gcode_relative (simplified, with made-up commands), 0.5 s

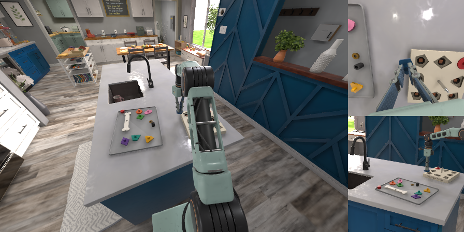R 653 -114 108, -1 0 -100, 24 -97 0, 14. Base. Head -16 41. Camera 1 112 629, 73 -20 -65, -27 -96 0

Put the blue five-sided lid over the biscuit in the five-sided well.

G91 G1 X1.7 Y-55.2 Z-19.8 A0.3 B-0.1 C6.0 S0.2
